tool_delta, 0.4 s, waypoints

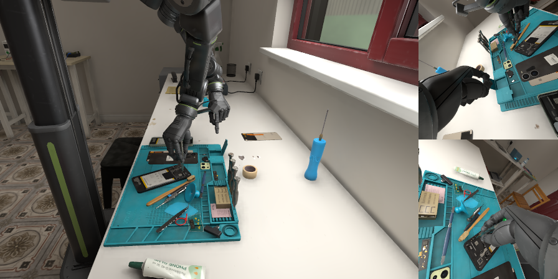R -71 353 580, 9 100 0, -58 5 -81, 1, tips 11 32 104, 20 47 106, 5 44 104, -8 34 52, -18 34 47. L 26 338 781, -6 100 -1, -38 -1 92, 0, tips 28 -65 79, 24 -89 104, 5 -33 54, -8 -32 49, -18 -31 46. Base. Camera 1180, 1 45 89, 100 -2 0

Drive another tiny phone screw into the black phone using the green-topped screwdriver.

R500500501500500500499t501504499i499496499m500500500r500500500l500500500 L500500500500500500500t500500500i500497498m500500500r500500500l500500500 B500500500
